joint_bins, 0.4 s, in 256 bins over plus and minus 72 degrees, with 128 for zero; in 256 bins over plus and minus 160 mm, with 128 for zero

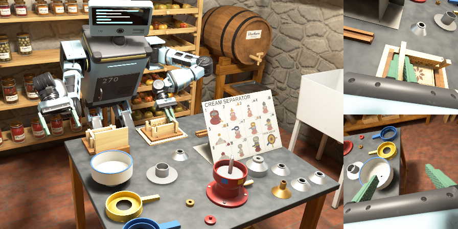R joints 92 15 22 79 16 -99 152, 705 -453 249, 75 12 -65, 15 -99 0, 110. L joints 120 38 -110 132 -160 86 105, 520 139 76, 82 0 -58, 0 -100 0, 11. Torso joints 349. Base. Camera 1888 -671 892, -77 45 -44, 49 87 5

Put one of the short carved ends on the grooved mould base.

128 128 128 128 128 128 128 254 127 128 128 128 127 128 128 1 128 128 128 128
